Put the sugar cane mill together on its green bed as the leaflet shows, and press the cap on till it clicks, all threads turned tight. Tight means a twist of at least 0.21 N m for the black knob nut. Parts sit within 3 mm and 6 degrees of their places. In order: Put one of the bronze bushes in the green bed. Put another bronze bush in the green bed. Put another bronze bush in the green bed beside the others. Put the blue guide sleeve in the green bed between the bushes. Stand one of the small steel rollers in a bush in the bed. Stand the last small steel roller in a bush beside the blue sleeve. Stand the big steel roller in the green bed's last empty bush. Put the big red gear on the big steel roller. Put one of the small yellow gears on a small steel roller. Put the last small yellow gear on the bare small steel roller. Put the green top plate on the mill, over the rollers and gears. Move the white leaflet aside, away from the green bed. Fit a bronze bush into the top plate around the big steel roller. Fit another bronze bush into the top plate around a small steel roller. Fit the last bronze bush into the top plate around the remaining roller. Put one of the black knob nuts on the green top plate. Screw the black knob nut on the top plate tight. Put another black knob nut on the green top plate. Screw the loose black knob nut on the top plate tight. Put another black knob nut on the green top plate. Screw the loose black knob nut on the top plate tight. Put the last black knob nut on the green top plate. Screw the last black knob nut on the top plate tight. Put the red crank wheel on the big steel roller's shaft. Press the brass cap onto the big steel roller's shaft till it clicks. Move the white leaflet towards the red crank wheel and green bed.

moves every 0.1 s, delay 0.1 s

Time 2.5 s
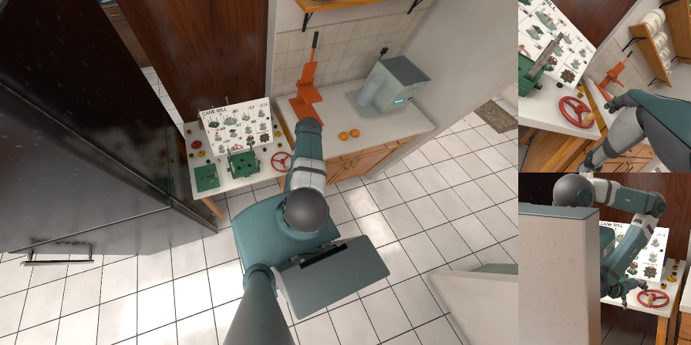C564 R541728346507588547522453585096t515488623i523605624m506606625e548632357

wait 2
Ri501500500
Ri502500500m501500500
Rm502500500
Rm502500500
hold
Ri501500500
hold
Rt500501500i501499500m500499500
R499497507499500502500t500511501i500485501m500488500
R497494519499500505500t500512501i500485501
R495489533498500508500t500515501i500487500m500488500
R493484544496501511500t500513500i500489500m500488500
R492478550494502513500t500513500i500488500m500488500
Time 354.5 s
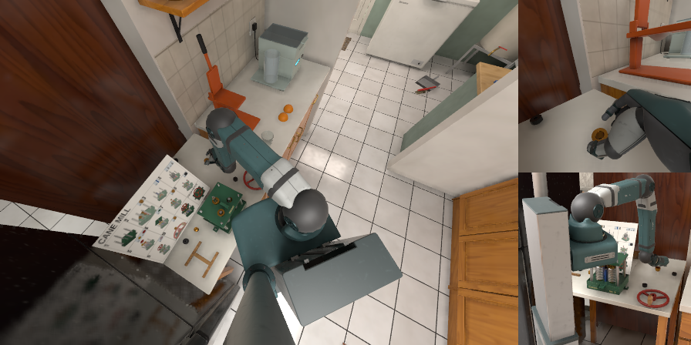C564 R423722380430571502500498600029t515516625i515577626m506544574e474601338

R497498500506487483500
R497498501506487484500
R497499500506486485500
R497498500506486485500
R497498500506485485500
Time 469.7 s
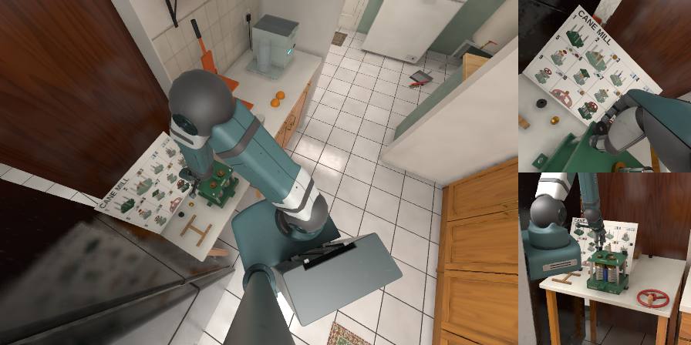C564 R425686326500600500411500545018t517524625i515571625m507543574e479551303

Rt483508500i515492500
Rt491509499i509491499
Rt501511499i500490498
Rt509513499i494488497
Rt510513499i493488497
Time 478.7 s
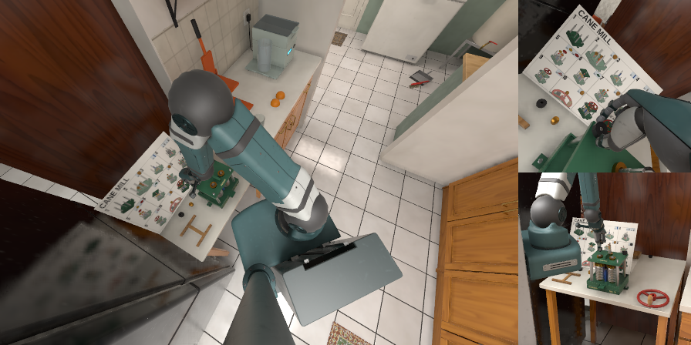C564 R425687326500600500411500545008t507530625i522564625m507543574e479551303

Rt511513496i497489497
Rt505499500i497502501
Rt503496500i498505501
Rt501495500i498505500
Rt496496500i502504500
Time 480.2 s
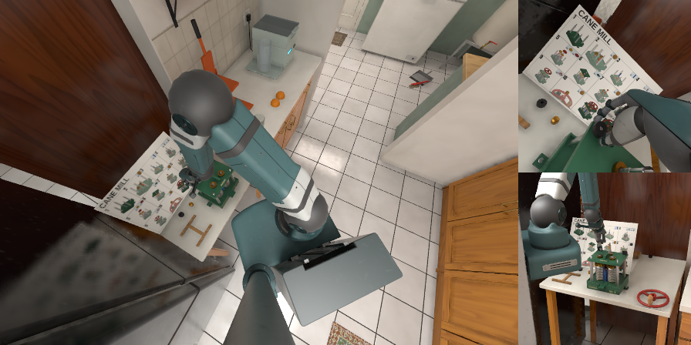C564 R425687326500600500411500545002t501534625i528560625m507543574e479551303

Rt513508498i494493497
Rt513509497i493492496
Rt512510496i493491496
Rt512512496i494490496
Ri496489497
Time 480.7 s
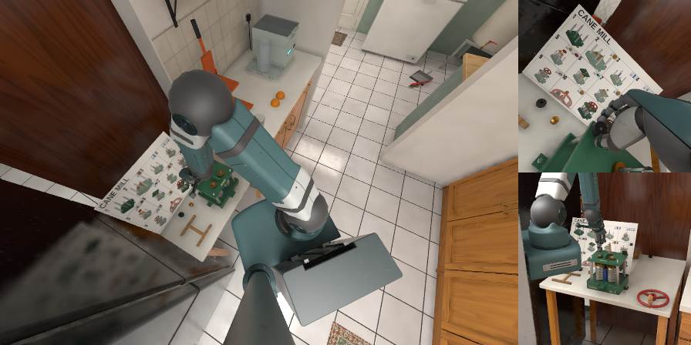C564 R425687326500600500411500545009t510530625i521564625m507543574e479551303

Rt508513496i498489497
Rt503497500i498504501
Rt502494500i499506500
Rt499494500i500506500
R500500500t492497500i506503500
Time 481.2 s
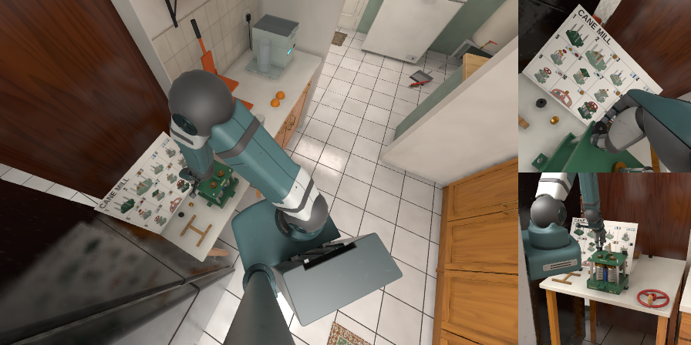C564 R425687326500600500411500545014t517527625i515567625m507543574e479551303

Rt485502500i513498500
Rt482507500i516493500
Rt488509500i512492500
Rt497511500i503491499
Rt507513499i496488498
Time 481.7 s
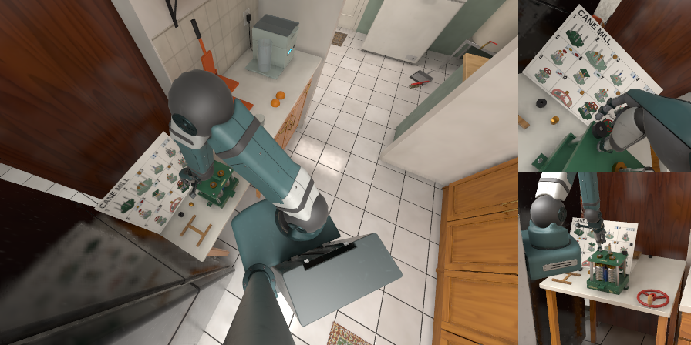C564 R425687326500600500411500546011t499528625i531565625m507543574e478551303

Rt511514498i493487496
Rt511507499i495492497
Ri495493497
Rt511506499i494494497
Rt512507498i494494497
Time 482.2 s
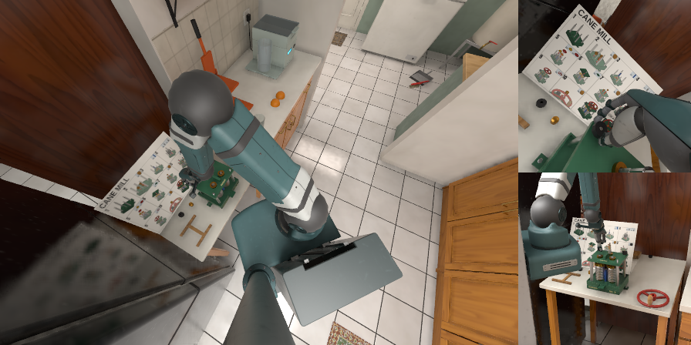C564 R425687326500600500411500546002t502534625i528559625m507543574e478551303

Rt512508497i493493497
Rt513509497i493492497
Rt513510497i494491497
Rt512512496i495490497
hold
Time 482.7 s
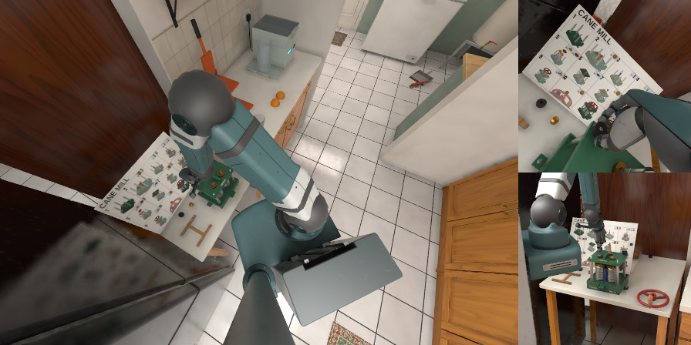C564 R425687326500600500411500545009t510529625i519564625m507543574e478551303

Rt505499499i497504500
Rt503496500i499506500
Rt501495500i499507500
Rt495496500i503504500
Rt488500500i511500500
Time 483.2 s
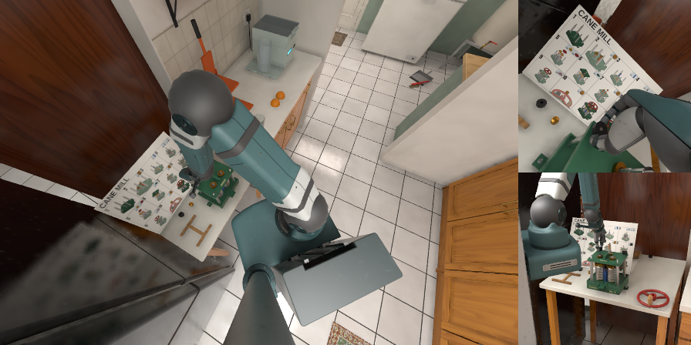C564 R425687326500600500411500545016t517525624i515569625m507543574e478551303

Rt483505500i516495500
Rt485508500i515492500
Rt493510500i507491500
Rt503512499i498489498
Rt510514499i493487497
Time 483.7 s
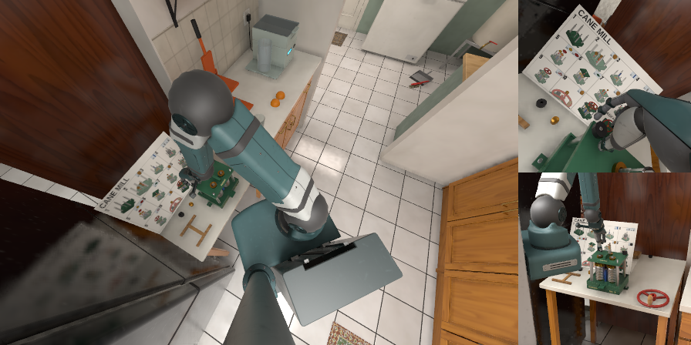C564 R425687326500600500411500546008t498530625i532564625m507543574e478551303

Rt511508500i493490497
R500500500t511507500
Rt511507499i495493497
Rt511507498i494493497
Rt512508497i493493496
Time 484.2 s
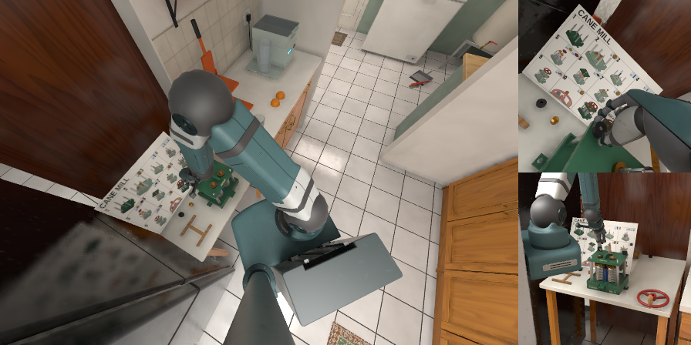C564 R425687326500600500411500546003t502534625i528560625m507543574e478551303

Rt513509497i493492497
Rt513510496i493491496
Rt513512497i494490497
Rt511513496
Rt506500500i497502500
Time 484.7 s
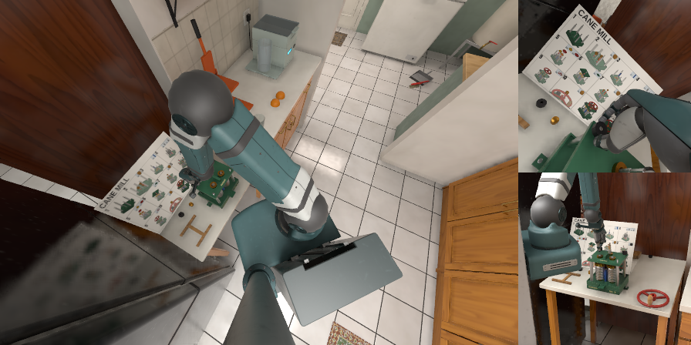C564 R425687326500600500411500545010t511528625i518565625m507543574e478551303

Rt504497499i499504500
Rt503495500i499506500
Rt499496500i501504500
Rt491499500i508502500
Rt484504500i514496500
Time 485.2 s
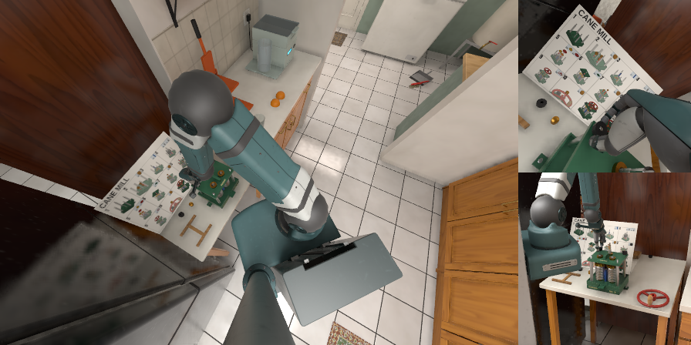C564 R425687326500600500411500546019t516523625i515571625m507543574e478551303

Rt483508500i516493500
Rt489509500i510491500
Rt499511500i501490499
Rt508513499i495488497
Rt511513498i493487496
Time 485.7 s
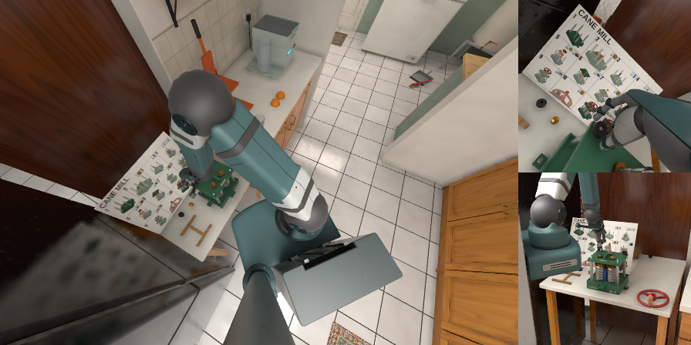C564 R425687326500600500411500546006t498532625i532562625m507543574e478551303

Rt511508499i494492497
Rt511506499
Rt512507499i494493497
Rt512508498i494493497
Rt513509497i493492496
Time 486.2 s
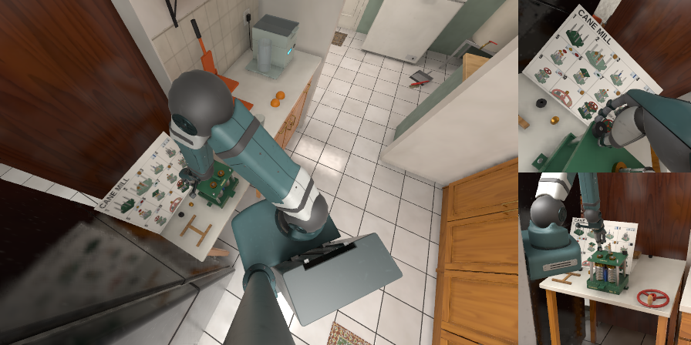C564 R425687326500600500411500545005t504532625i526561625m507543574e478551303

Rt513510496i493491496
Rt512511496i494490496
Rt511512496i496489497
Ri498489497
Rt504498500i498504501
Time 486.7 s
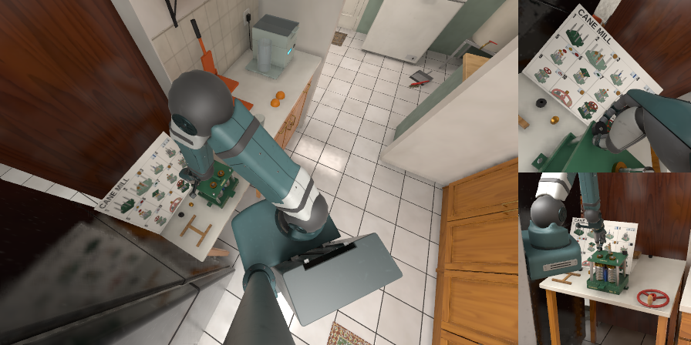C564 R425687326500600500411500545010t514529625i516565625m507543574e478551303

Rt502495500i498506500
Rt501495500i499506500
Rt494497500i505504500
Rt486501500i512499500
Rt482506500i516494500
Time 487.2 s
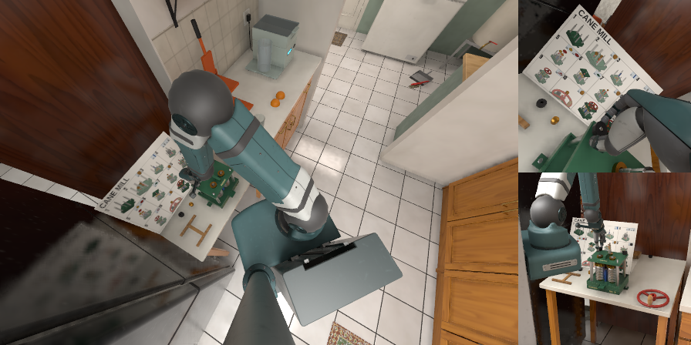C564 R425687326500600500411500545018t516524625i515571625m507543574e478551303

Rt486509500i513492500
Rt495510499i505491499
Rt505512499i497489498
Rt510513499i493487497
Rt511507500i494491498
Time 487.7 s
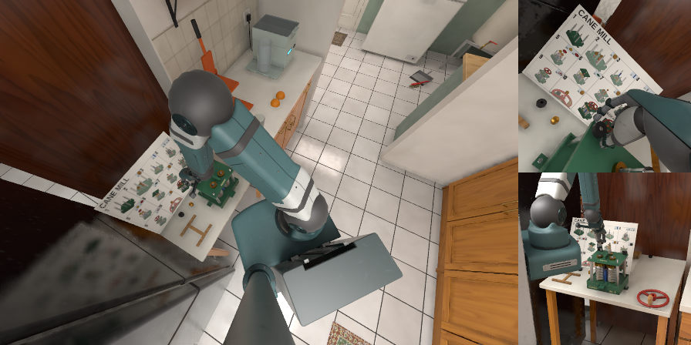C564 R425687326500600500411500546002t499535624i530560625m507543574e478551303

Rt510506500
Rt511506499i495493497
Rt512507498i494493496
Rt512507497i493493496
Rt513509497i493493497
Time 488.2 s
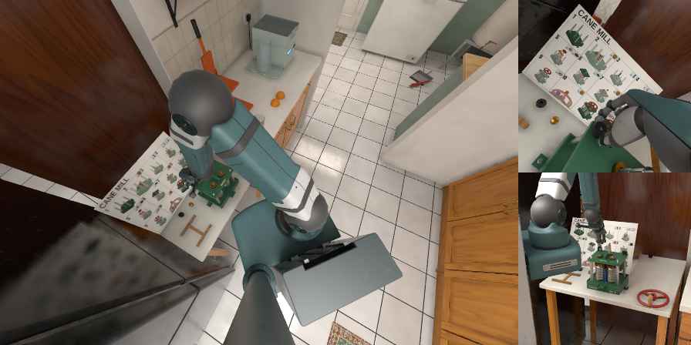C564 R425687326500600500411500545005t504533625i525561625m507543574e478551303

Rt513510497i494491497
Rt512511497i495490497
Rt511513496
Rt506499499i497503500
Rt504496499i498506500
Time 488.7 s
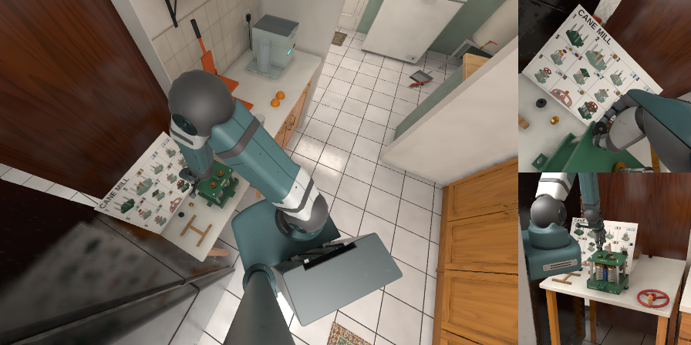C564 R425687326500600500411500545010t514529625i516564625m507543574e478551303

Rt503495500i499507500
Rt497496500i502505500
Rt489499500i509501500
Rt483504500i515495500
Rt483508500i515492500
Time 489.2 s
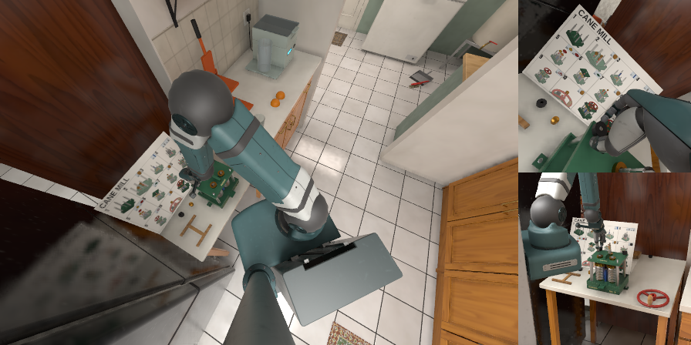C564 R425687326500600500411500546018t510524624i520571625m507543574e478551303

Rt491509500i509491499
Rt501511500i500490499
Rt509513499i494487497
Rt510513499i493488497
Rt511507500i495492498
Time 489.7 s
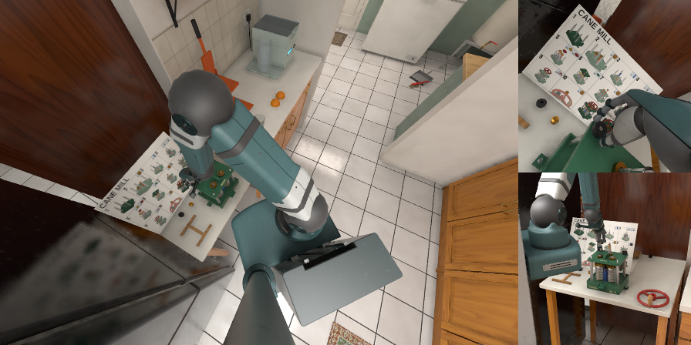C564 R425687326500600500411500546001t500535625i530559625m507543574e478551303

Rt511506499i495493497
Rt511506498i494493497
Rt512507497i493493496
Rt513508497i493493496
R501500500t514509497i493492497
